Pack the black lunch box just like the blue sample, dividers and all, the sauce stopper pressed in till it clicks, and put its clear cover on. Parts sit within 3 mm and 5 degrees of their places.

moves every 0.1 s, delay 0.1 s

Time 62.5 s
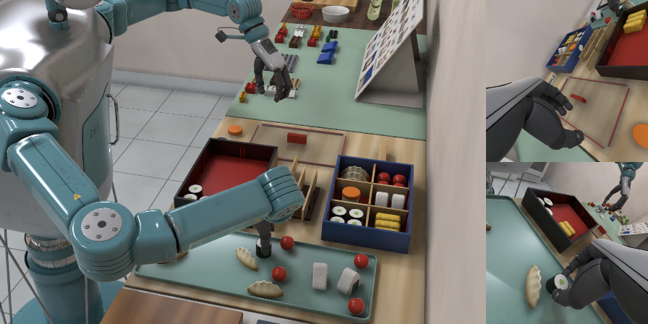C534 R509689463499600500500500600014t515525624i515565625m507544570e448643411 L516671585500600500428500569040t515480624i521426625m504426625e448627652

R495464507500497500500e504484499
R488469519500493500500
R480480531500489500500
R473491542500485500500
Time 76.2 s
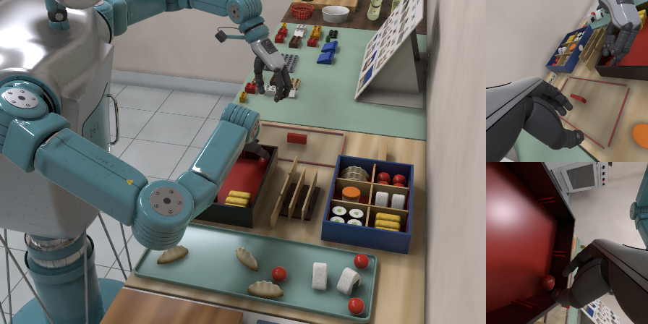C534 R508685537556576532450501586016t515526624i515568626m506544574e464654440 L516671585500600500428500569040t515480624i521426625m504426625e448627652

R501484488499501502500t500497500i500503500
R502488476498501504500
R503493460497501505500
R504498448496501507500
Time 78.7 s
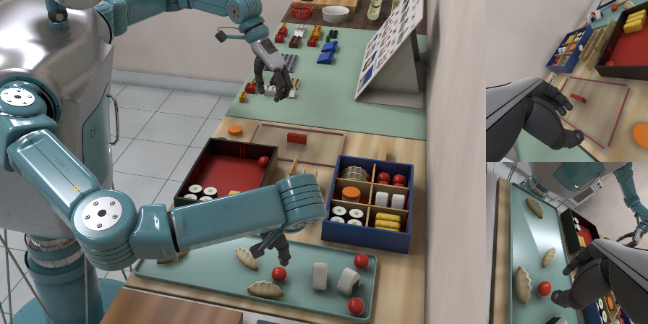C534 R513680445519598509455500589020t515523624i515571626m506544574e450638412 L516671585500600500428500569040t515480624i521426625m504426625e448627652

R500523500
R500525500e498506501
R500521500
R500512500
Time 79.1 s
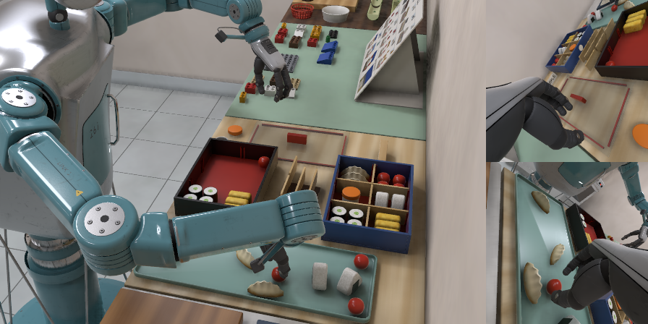C534 R513689446518598509455500589020t515523624i515571626m506544574e449641412 L516671585500600500428500569040t515480624i521426625m504426625e448627652

R500506500
R500502500
hold
Rt501504500i500496500
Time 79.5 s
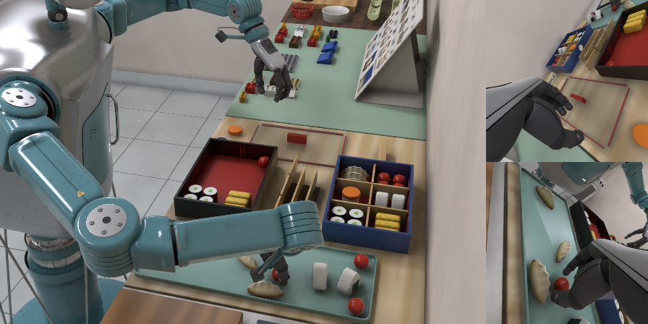C534 R513692446518598509455500589020t515523624i515571626m506544574e449642413 L516671585500600500428500569040t515480624i521426625m504426625e448627652

Rt501506500i500494500
Ri500494500
Rt500505500i500494500
Rt500505500i500494500
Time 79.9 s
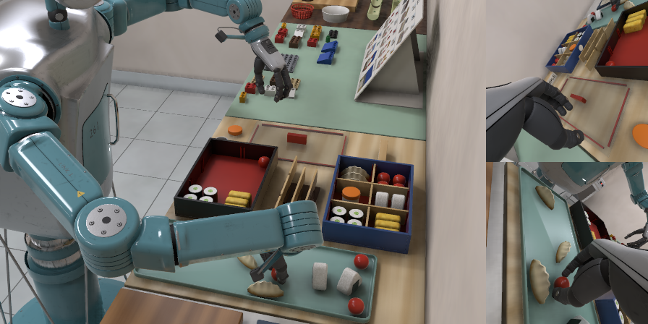C534 R513692446519598509455500589012t515528625i515566626m506544574e449642413 L516671585500600500428500569040t515480624i521426625m504426625e448627652

Rt500502499i500496499
Rt500503499i500495498m500500498
Rm500500497
Rt500507499i500494499m500500497
Rt500508499m500500497
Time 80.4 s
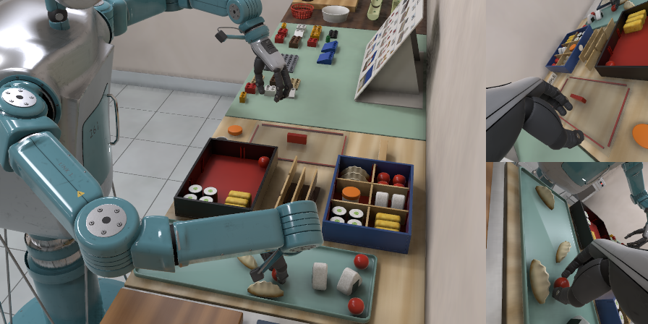C534 R513692445519598509455500589011t515528625i515564625m506544573e449642413 L516671585500600500428500569040t515480624i521426625m504426625e448627652

hold
R500499500
R500494500t501506499m500500498
R500486500
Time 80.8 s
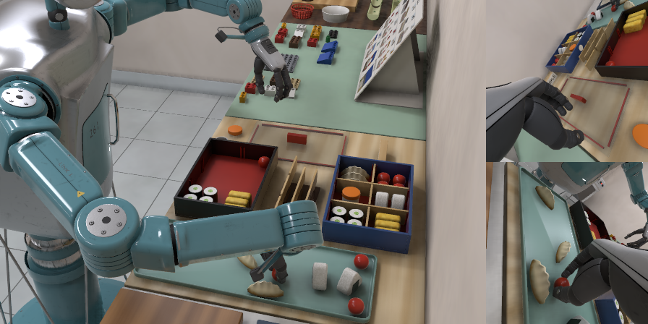C534 R513692446519598509455500589010t515529625i515564626m506544570e449642413 L516671585500600500428500569040t515480624i521426625m504426625e448627652

R499474502500501500500
R499465507
R499469519500502500500
R498478532500503500500
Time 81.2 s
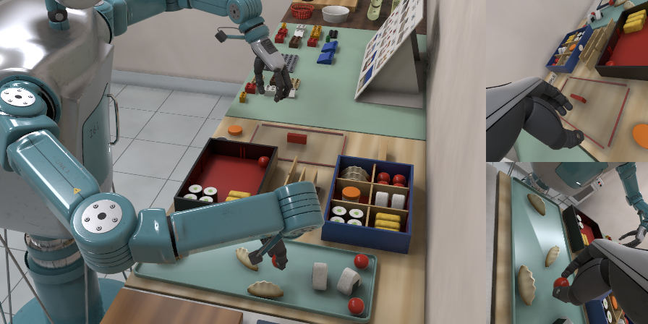C534 R513682447519598509456500590010t515529625i515564626m506544568e449639412 L516671585500600500428500569040t515480624i521426625m504426625e448627652

R497489546500504500500e505498504
R496497555501504500500e508501507
R495500559501505500500
R495500559501505500500
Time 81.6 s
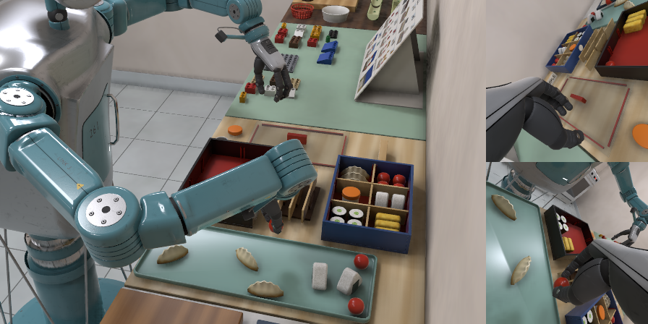C534 R512676465519598508461501592010t515529625i515564626m506544568e451638413 L516671585500600500428500569040t515480624i521426625m504426625e448627652

R495500560501505500500
R495500560500505500500
R496500559500505500500e519500524
R496500559501506500500e519498526
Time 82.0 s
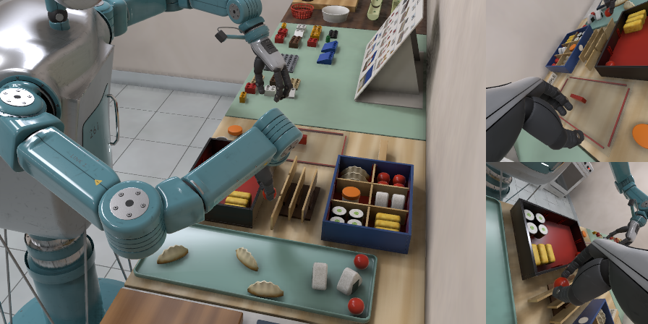C534 R510676491520598506468501595010t515529625i515564626m506544568e458640421 L516671585500600500428500569040t515480624i521426625m504426625e448627652

R495500558501506500500
R495500557500505500500
R496501551500504500500
R497503544501504500500
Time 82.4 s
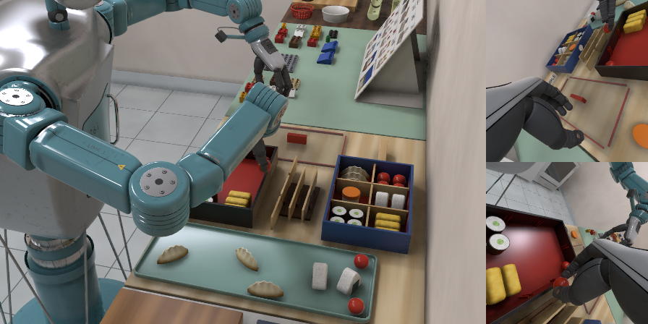C534 R508676516520598504476501597010t515529625i515564626m506544568e467639434 L516671585500600500428500569040t515480624i521426625m504426625e448627652

R498510531501503499500
R498516518
R499516508
R500511502
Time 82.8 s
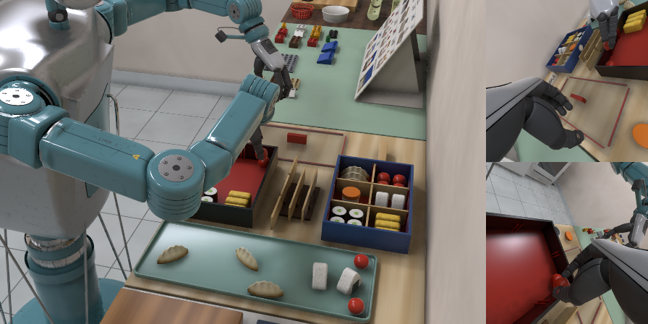C534 R507680530520598504480500598010t515529625i515564626m506544568e470642444 L516671585500600500428500569040t515480624i521426625m504426625e448627652

R500505500
R500502500
hold
hold
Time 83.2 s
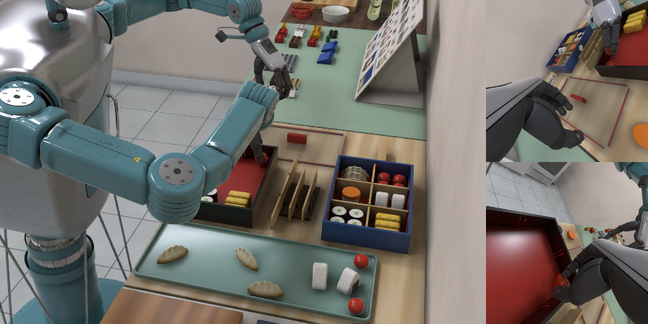C534 R507683531521598504480500598010t515529625i515564626m506544568e470643444 L516671585500600500428500569040t515480624i521426625m504426625e448627652

hold
R500506500
R500511499e499502500
R500515499
R500515500500501500500
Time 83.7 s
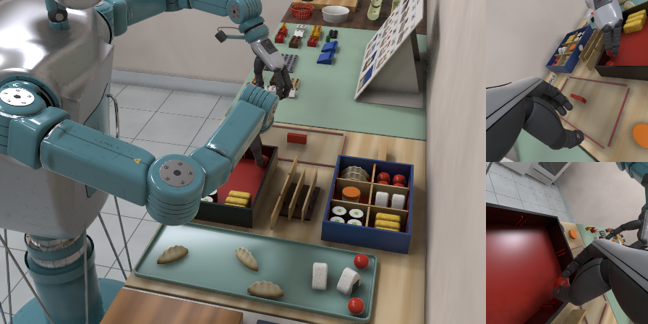C534 R507685531521598504479500598010t515529625i515564626m506544568e470644444 L516671585500600500428500569040t515480624i521426625m504426625e448627652

R500512500t499506498i501494498
R500508500t500504499i501495499
Rt500501500i500499500
Rt501500500i500501500
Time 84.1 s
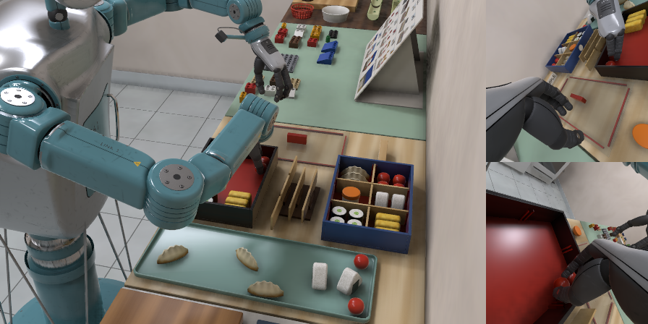C534 R507690530521598504480500598010t515529625i515564626m506544568e469646444 L516671585500600500428500569040t515480624i521426625m504426625e448627652

Rt501499500i500502500
Rt501498500i500502500
R500500500t500497500i499503500
Rt500496500i500504500m500500501
